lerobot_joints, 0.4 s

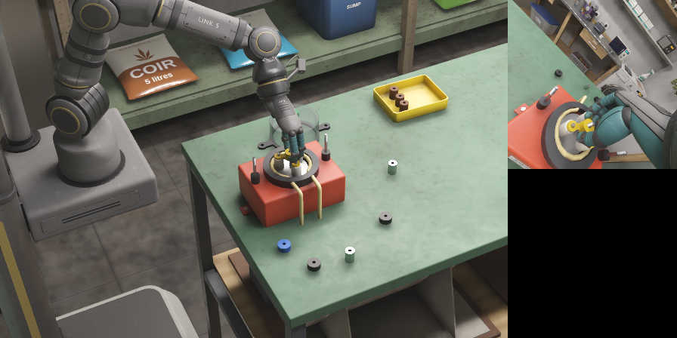R joints 45 13 19 103 -46 58 90, 405 -289 119, 0 0 -100, -7 -100 0, 24, tips 12 20 105, 20 55 105, 5 57 105. Torso joints 498. Base. Camera -146 -1448 1173, 29 70 -65, 91 -41 -5
{"j1.pos": 44.7, "j2.pos": 13.0, "j3.pos": 18.5, "j4.pos": 102.7, "j5.pos": -46.4, "j6.pos": 57.9, "j7.pos": 90.0, "grip.pos": 29, "thumb_x.pos": 12.5, "thumb_y.pos": 19.7, "thumb_z.pos": 105.1, "index_x.pos": 20.2, "index_y.pos": 55.1, "index_z.pos": 105.3, "middle_x.pos": 4.8, "middle_y.pos": 56.8, "middle_z.pos": 104.7, "t1.pos": 498.1, "forward.pos": 0.0, "left.pos": 0.0, "turn_left.pos": 0.0}

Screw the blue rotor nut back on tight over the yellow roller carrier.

{"j1.pos": 47.1, "j2.pos": 9.8, "j3.pos": 18.0, "j4.pos": 100.5, "j5.pos": -42.5, "j6.pos": 58.0, "j7.pos": 80.6, "grip.pos": 40, "thumb_x.pos": 12.5, "thumb_y.pos": 16.2, "thumb_z.pos": 105.1, "index_x.pos": 20.2, "index_y.pos": 61.2, "index_z.pos": 105.4, "middle_x.pos": 4.8, "middle_y.pos": 60.9, "middle_z.pos": 105.8, "t1.pos": 498.1, "forward.pos": 0.0, "left.pos": 0.0, "turn_left.pos": 0.0}
